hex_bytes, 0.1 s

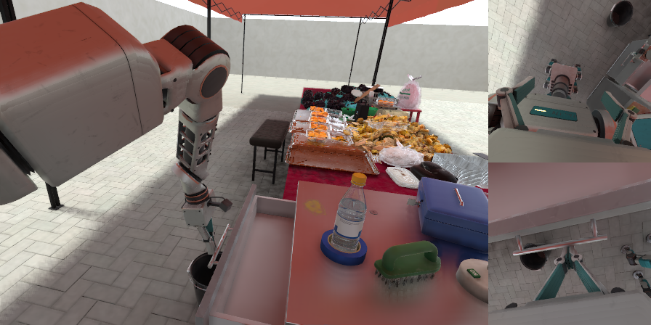R -69 562 667, 22 98 3, -21 7 -97, 0. L -594 -26 464, 0 100 0, 100 0 8, 144. Camera 592, 2 38 92, 100 -5 0

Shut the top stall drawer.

91680385A80F8607F8FFF800801800800800800000
